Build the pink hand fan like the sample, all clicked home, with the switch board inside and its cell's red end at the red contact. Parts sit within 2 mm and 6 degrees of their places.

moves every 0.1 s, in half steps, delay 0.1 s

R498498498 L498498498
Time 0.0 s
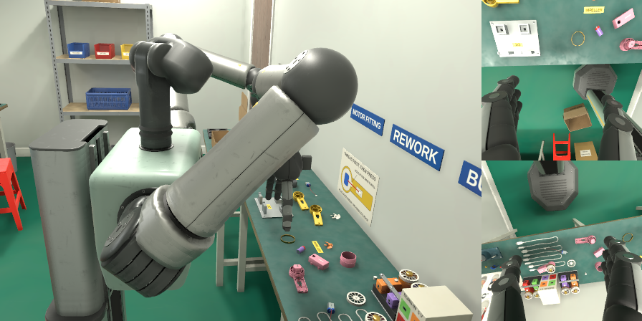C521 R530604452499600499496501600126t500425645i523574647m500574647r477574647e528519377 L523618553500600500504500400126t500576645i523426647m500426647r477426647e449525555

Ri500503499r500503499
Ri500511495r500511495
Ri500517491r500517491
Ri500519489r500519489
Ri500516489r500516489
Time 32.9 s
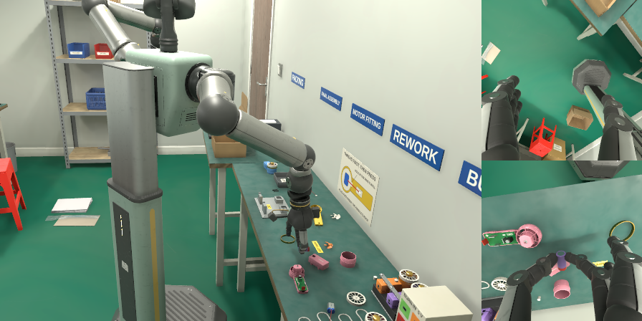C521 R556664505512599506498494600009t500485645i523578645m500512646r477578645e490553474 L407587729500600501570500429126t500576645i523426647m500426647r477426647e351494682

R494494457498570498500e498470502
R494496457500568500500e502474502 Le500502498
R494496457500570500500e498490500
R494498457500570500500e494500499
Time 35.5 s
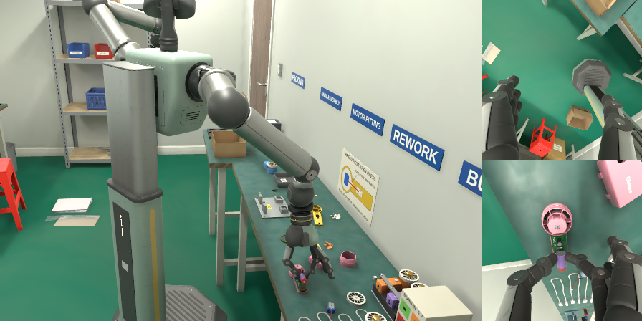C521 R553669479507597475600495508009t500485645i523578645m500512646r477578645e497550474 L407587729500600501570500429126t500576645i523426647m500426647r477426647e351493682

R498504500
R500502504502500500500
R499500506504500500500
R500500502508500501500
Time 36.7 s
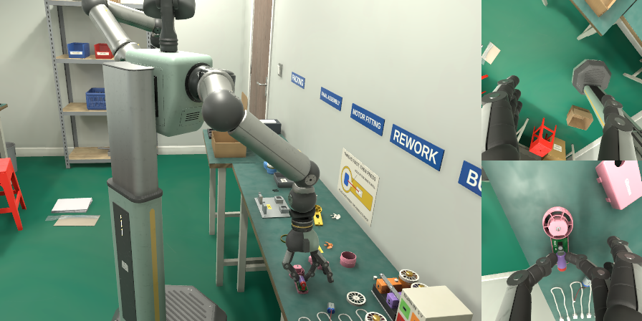C521 R553671479506599487600495508009t500485645i523578645m500512646r477578645e494551474 L407587729500600501570500429126t500576645i523426647m500426647r477426647e351494682

R500500500t500507497m500490496
R500498500t500499500m500499500
Rm500501500
R498498500
R498494500t500499500m500501500
R500490498502500500500i500502499m500501500r500502499
R501484492512500503500t500495500i500503499m500505500r500503499
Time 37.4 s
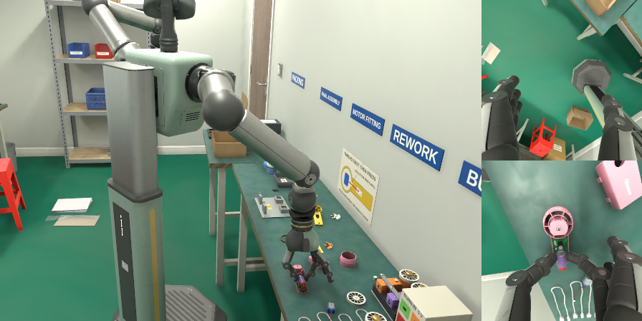C521 R553671479506599487600495508013t500483645i523578645m500514647r477578645e493551474 L407587729500600501570500429126t500576645i523426647m500426647r477426647e351494682

R502482484519500506500t500496500i500513493r500513493
R502486484517500506500i500514492r500517490
R501492488514500503500t500499500i500513491r500516490
R501496494i500512491r500512491
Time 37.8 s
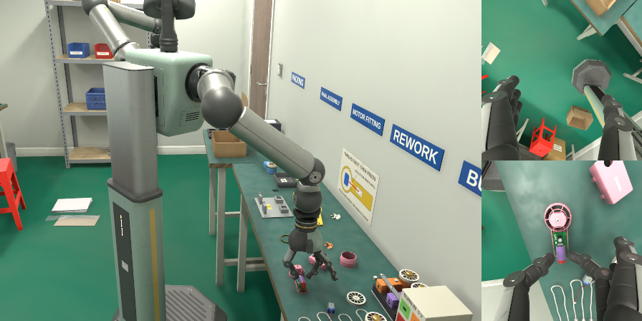C521 R553668476503600497600498508021t500479645i523588640m500518647r477589639e493550474 L407587729500600501570500429126t500576645i523426647m500426647r477426647e351494682

Ri500510492r500508494
Rr500505496
Ri500504497
Rt500502500m500497500r500501499
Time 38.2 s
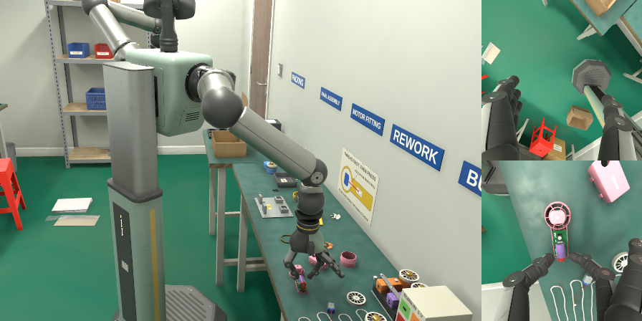C521 R553667476502600500600498508022t500479645i523600631m500519647r477602630e493550474 L407587729500600501570500429126t500576645i523426647m500426647r477426647e351494682

Rt500505500m500494500
R500502500t500505500
Rt500505500m500494500
R498502500t500505500m500495500
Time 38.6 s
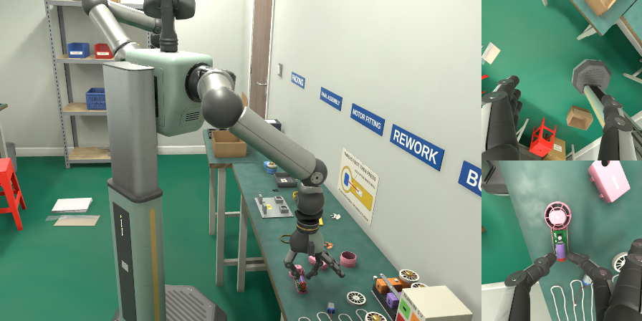C521 R553667476502600500600498507015t500483645i523603629m500515647r477602629e493550474 L407587729500600501570500429126t500576645i523426647m500426647r477426647e351494682

Rt500504499m500493498
R500500500t500514494i500497502m500478489r500496504
R500500500t500502500i500500499m500500499r500501500
R500502500i500501499m500506502
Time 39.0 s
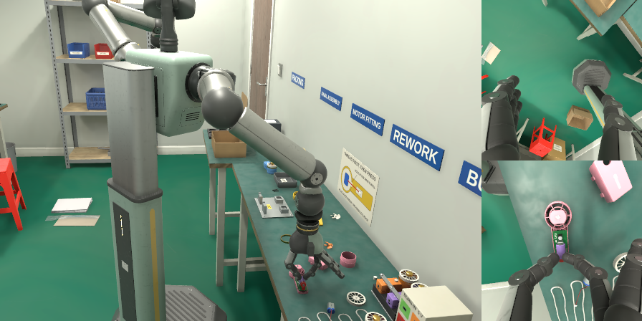C521 R553668475502600500600498507000t500489644i523602630m500504644r477602630e493550474 L407587729500600501570500429126t500576645i523426647m500426647r477426647e351494682

R500504500r500501499
R500504500r500501499
R498510500m500501501
R498514502
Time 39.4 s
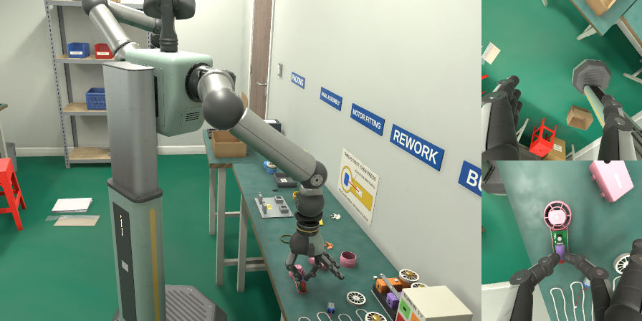C521 R553669475502600500600498508004t500488645i523603629m500510646r477601630e494550474 L407587729500600501570500429126t500576645i523426647m500426647r477426647e351494682

R500518502
R500522500
R500526500
R500526502
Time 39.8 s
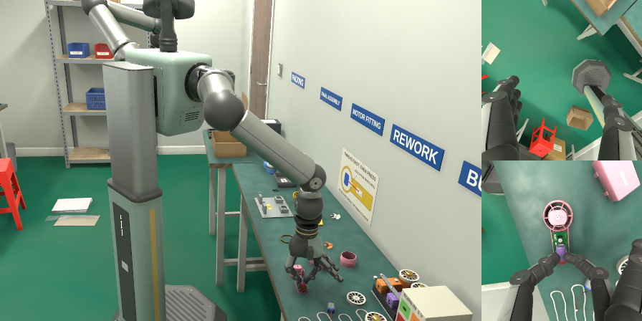C521 R553671475502600500600498507004t500488645i523603629m500510646r477601630e495552474 L407587729500600501570500429126t500576645i523426647m500426647r477426647e351494682

R498528502t500504499i500499501m500495499r500501499
R498530500t500505498i500496503m500494499r500499501
Ri500496504
Ri500496503r500499501
